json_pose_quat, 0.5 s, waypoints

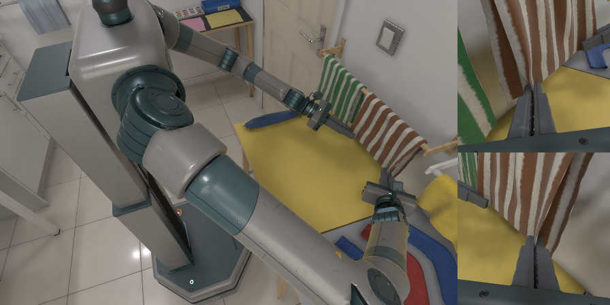R 714 -260 893, 64 69 -34, 73 -69 -2, 2. L 718 -64 887, 62 -70 -34, -74 -67 3, 3. Base. Camera 132 -585 1641, 12 63 -77, 95 -30 -9
{"right": {"position": [0.714, -0.260, 0.893], "rotation": [0.236, -0.754, -0.318, -0.524], "gripper": 0.002}, "left": {"position": [0.718, -0.064, 0.887], "rotation": [0.243, 0.751, -0.327, 0.520], "gripper": 0.003}, "base": [0.000, 0.000, 0.000]}

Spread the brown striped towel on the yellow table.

{"right": {"position": [0.641, -0.274, 0.886], "rotation": [0.233, -0.841, -0.254, -0.418]}, "left": {"position": [0.644, -0.072, 0.882], "rotation": [0.248, 0.836, -0.265, 0.413], "gripper": 0.001}}
